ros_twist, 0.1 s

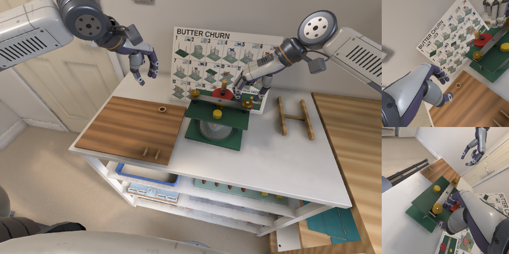R 567 -77 180, 2 0 -100, -9 100 0, 36, tips 15 22 124, 20 74 125, 7 72 125, -10 40 66, -21 39 60. L 534 240 231, 0 0 -100, -95 32 0, 30, tips 15 -24 124, 24 -69 125, 6 -70 126, -10 -40 66, -21 -39 59. Base. Head 12 51. Camera 128 16 532, 62 13 -77, 21 -98 0

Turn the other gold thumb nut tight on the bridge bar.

right_twist: {linear: {x: 0.002, y: 0.008, z: 0.002}, angular: {x: 0.06, y: 0.00, z: 0.50}}
right_gripper: {position: 0.027}
right_thumb: {thumb_x: 0.000, thumb_y: 0.000, thumb_z: 0.000}
right_index: {index_x: -0.002, index_y: 0.012, index_z: 0.007}
right_middle: {middle_x: 0.000, middle_y: 0.000, middle_z: 0.000}
right_ring: {ring_x: 0.000, ring_y: 0.000, ring_z: 0.000}
right_little: {little_x: 0.000, little_y: 0.000, little_z: 0.000}
left_twist: {linear: {x: 0.000, y: 0.000, z: 0.000}, angular: {x: 0.00, y: 0.00, z: 0.00}}
left_gripper: {position: 0.031}
left_thumb: {thumb_x: 0.000, thumb_y: 0.000, thumb_z: 0.000}
left_index: {index_x: 0.000, index_y: 0.000, index_z: 0.000}
left_middle: {middle_x: 0.000, middle_y: 0.000, middle_z: 0.000}
left_ring: {ring_x: 0.000, ring_y: 0.000, ring_z: 0.000}
left_little: {little_x: 0.000, little_y: 0.000, little_z: 0.000}
cmd_vel: {linear: {x: 0.000, y: 0.000}, angular: {z: 0.00}}
head: {pan: 0.00, tilt: 0.00}
